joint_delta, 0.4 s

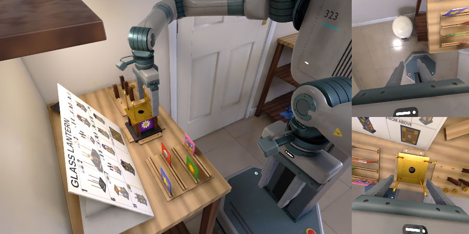R joints 70 64 -79 114 79 -87 46, 525 -374 120, 1 0 -100, 8 -100 0, 115. L joints 88 38 -94 138 85 -88 103, 407 140 178, 0 0 -100, 6 -100 0, 46. Torso joints 755. Base. Camera 719 265 630, -33 -67 -66, -90 45 -1

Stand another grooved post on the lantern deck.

R573523551503580412477460 B500500500
